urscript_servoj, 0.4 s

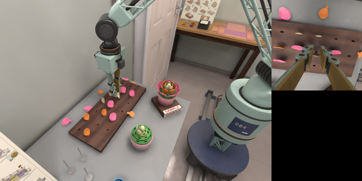R joints 60 39 93 1 50 29, 433 -707 77, -1 3 -100, -100 0 1, 21. Torso joints 7. Camera 907 -343 636, -65 -33 -68, -48 88 3
servoj([1.0558, 0.6768, 1.6203, 0.0098, 0.8712, 0.5121])
rq_move(225)
set_torso([0.007])

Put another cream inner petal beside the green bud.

servoj([1.0023, 0.6138, 1.6746, 0.0414, 0.8753, 0.8439])
rq_move(226)
